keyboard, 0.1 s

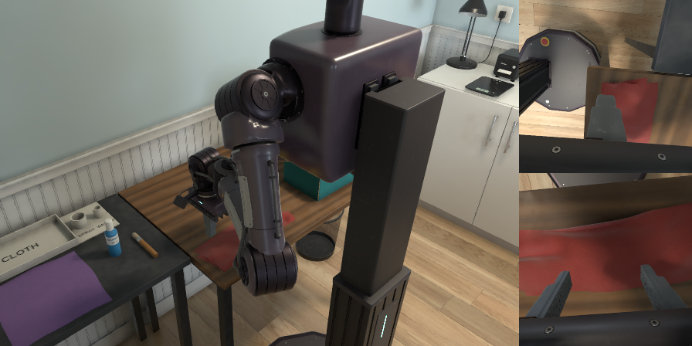R -35 869 1085, 0 100 0, -72 0 -69, 80. L -126 788 914, 0 100 0, -69 0 72, 0. Base. Camera 1720, 0 55 83, 100 0 0

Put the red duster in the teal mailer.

R> a1 f18 w7
